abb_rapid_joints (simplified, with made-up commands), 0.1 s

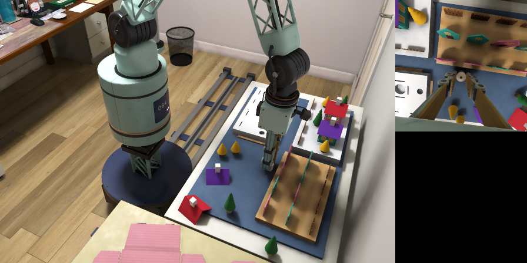R joints 20 36 115 0 29 -20, 677 -229 847, 0 0 -100, 0 -100 0, 31. Torso joints 51. Camera 808 -1013 1629, -33 68 -66, 90 44 0
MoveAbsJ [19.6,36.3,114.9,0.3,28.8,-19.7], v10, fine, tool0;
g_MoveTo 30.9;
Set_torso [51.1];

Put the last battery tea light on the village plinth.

MoveAbsJ [19.6,35.9,114.9,0.3,29.3,-19.7], v20, fine, tool0;
g_MoveTo 27.3;
